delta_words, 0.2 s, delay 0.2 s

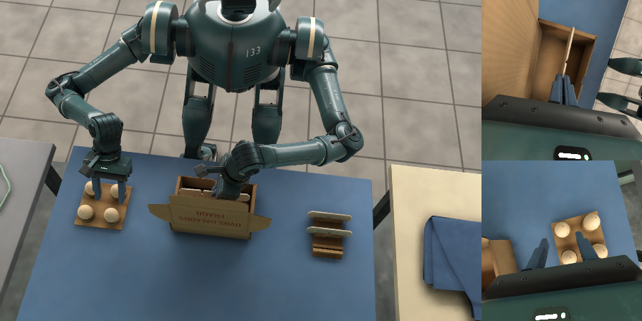R -305 1098 469, -8 87 -49, -99 0 15, 53. L -25 1064 472, -34 94 3, 8 0 100, 2. Base. Camera 1189, 3 88 47, 100 -4 0

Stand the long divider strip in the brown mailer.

R tipaway 0 L right 1 down 36 near 8 cw 1 open 2 B500500500
